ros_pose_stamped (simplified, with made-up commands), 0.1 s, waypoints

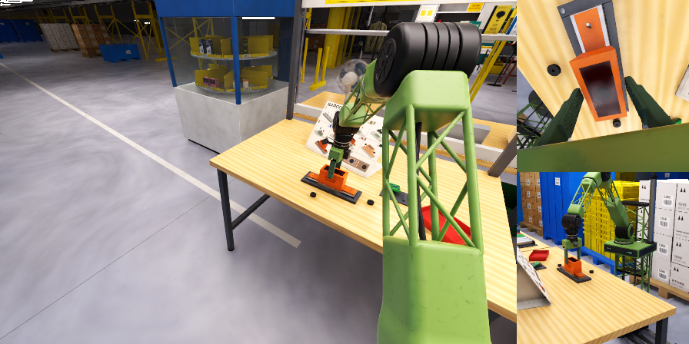R 901 188 89, -1 0 -100, 95 -30 -1, 72. Base. Camera 22 226 666, 76 29 -58, 35 -93 0
pose: {position: {x: 0.9005, y: 0.1882, z: 0.0889}, orientation: {x: -0.807, y: -0.590, z: 0.003, w: 0.001}}
gripper: {position: 0.0719}
base: {forward: 0.0000, left: 0.0000, turn_left: 0.000}

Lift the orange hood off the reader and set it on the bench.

pose: {position: {x: 0.9009, y: 0.1881, z: 0.0809}, orientation: {x: -0.807, y: -0.591, z: 0.002, w: 0.001}}
base: {forward: -0.0002, left: -0.0005, turn_left: 0.000}
